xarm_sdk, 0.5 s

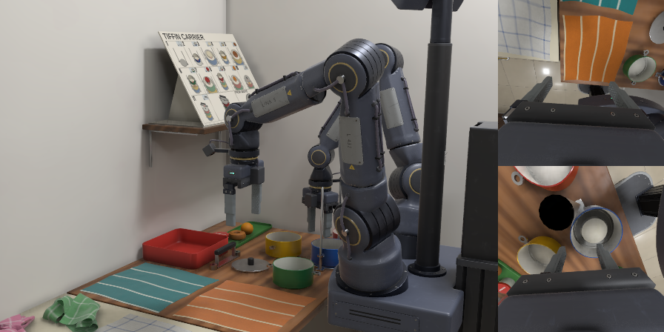R 332 -212 96, 0 0 -100, -88 47 0, 59. L 339 236 247, 0 0 -100, 0 -100 0, 110. Base. Camera -339 1480 625, 46 -87 -18, -88 -47 1
right.set_servo_cartesian([332.3, -212.5, 95.6, -180.0, 0.3, -118.3])
right.set_gripper_position(456)
left.set_servo_cartesian([339.1, 235.9, 247.0, 179.9, 0.0, 0.0])
left.set_gripper_position(850)
base.move(0.0, 0.0, 0.0)

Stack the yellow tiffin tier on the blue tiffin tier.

right.set_servo_cartesian([411.3, -216.3, 95.6, -179.9, -0.2, -110.6])
right.set_gripper_position(292)
left.set_servo_cartesian([339.2, 236.0, 247.0, 179.9, 0.0, 0.0])
base.move(0.0, 0.1, 0.0)
